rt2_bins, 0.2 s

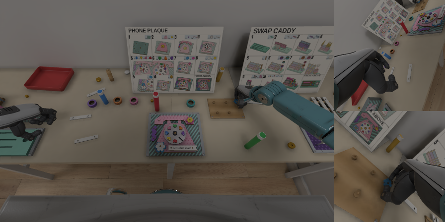R 563 -345 790, 0 0 -100, 100 1 0, 10, tips 18 28 107, 18 63 108, 7 44 69. L 338 387 953, 0 0 -100, -87 50 -1, 13, tips 17 -27 106, 18 -67 108, 6 -44 74. Base. Head 0 57. Camera 125 0 1388, 54 0 -84, 0 -100 0

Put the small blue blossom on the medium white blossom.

0 128 128 129 128 128 128 255 128 128 128 128 128 128 128 128 127 128 128 128 128 128 128 221 128 128 128 128 128 128 128 128 128 128 128 128 128 128
